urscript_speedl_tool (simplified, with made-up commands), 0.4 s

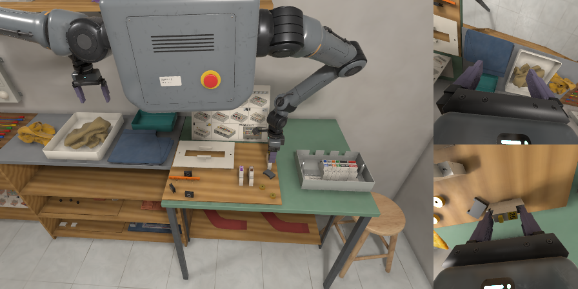R 240 860 935, -1 100 0, 8 0 100, 58. L -522 549 966, 0 100 0, -100 0 -2, 94. Base. Camera 926, -2 64 77, 100 3 0

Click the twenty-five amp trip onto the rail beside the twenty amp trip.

right: speedl(in_tool([0.001, 0.001, 0.000, 0.01, 0.00, 0.00]), a=5)
right: rq_move(162)
left: speedl(in_tool([0.000, 0.000, 0.000, 0.00, 0.00, 0.00]), a=5)
left: rq_move(0)
set_base([0.000, 0.000, 0.000])
